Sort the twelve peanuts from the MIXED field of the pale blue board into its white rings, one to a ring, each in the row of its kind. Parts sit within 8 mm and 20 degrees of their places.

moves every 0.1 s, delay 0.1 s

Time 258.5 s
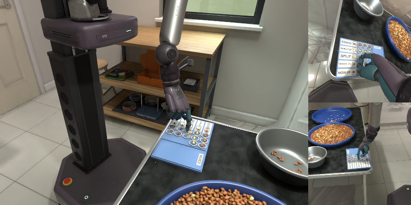C530 R520612411481595525556531423000t533578594i529610621m505540564r490538559l478538555e526475453

R497501497500495500500e501504499
R495500494500488500500e502506497
R494500492500483500500e503507495
R494500491500481500500e503508493
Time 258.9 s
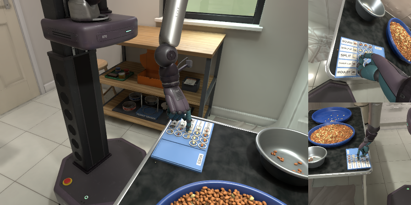C530 R520613410479595524561532428000t533578594i529610621m505540564r490538559l478538555e526476453

R494500491500481500500e503508493
R495499490500481500500e502508492
R495499490501481500500e502507491
R496499490500481500500e502507492
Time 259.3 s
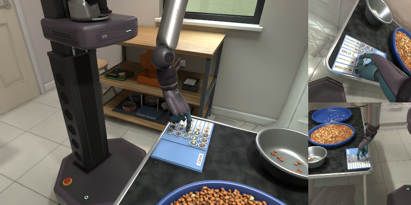C530 R518613407474595519575532443000t533578594i529610621m505540564r490538559l478538555e527479450

R496500490500481499500e502508490
R497500490500481499500e502507491
R498500489500481499500e502507490
R498499489500481500500e501507490
